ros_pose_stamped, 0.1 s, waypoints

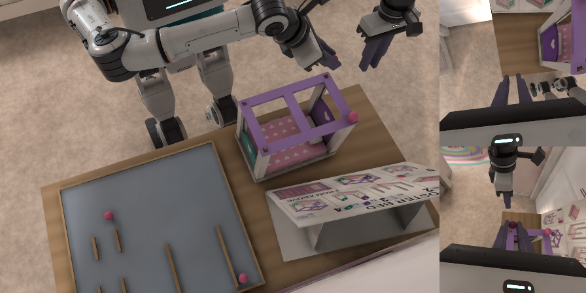R 455 249 283, 11 67 -73, 99 -16 0, 22. L 452 400 176, 10 -1 -99, -7 -100 0, 20. Base. Camera 823 -191 963, -37 15 -92, 41 91 -1
right_pose: {position: {x: 0.4549, y: 0.2492, z: 0.2829}, orientation: {x: -0.710, y: -0.603, z: -0.278, w: 0.236}}
right_gripper: {position: 0.0216}
left_pose: {position: {x: 0.4519, y: 0.4004, z: 0.1761}, orientation: {x: 0.998, y: -0.035, z: 0.052, w: 0.002}}
left_gripper: {position: 0.0199}
base: {forward: 0.0000, left: 0.0000, turn_left: 0.000}

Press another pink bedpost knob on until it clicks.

right_pose: {position: {x: 0.4521, y: 0.2527, z: 0.2529}, orientation: {x: -0.706, y: -0.605, z: -0.279, w: 0.240}}
right_gripper: {position: 0.0000}
left_pose: {position: {x: 0.4529, y: 0.4005, z: 0.1761}, orientation: {x: 0.998, y: -0.035, z: 0.052, w: 0.000}}
base: {forward: 0.0005, left: -0.0001, turn_left: 0.000}
